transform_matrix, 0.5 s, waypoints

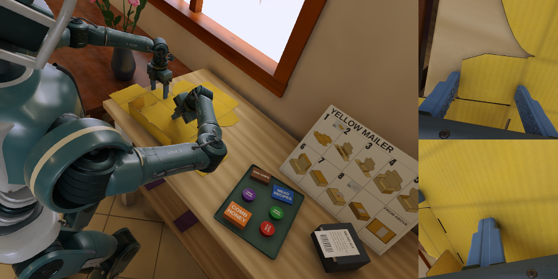R 540 23 16, -4 53 -85, -9 -84 -53, 0. L 594 183 15, 0 -7 -100, -1 -100 7, 71. Base. Camera -77 -538 773, 60 36 -71, 66 -73 18
right matrix: 0.995 -0.089 -0.037 0.540 -0.056 -0.845 0.533 0.023 -0.078 -0.528 -0.846 0.016; gripper: 0.000
left matrix: 1.000 -0.012 0.000 0.594 -0.012 -0.998 -0.069 0.183 0.001 0.069 -0.998 0.015; gripper: 0.071
base: 0.000 0.000 0.000

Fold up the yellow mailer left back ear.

right matrix: 0.994 -0.099 -0.054 0.536 -0.057 -0.853 0.519 0.023 -0.098 -0.512 -0.853 -0.001
left matrix: 1.000 -0.012 -0.005 0.594 -0.012 -0.996 -0.091 0.174 -0.004 0.091 -0.996 0.029; gripper: 0.070
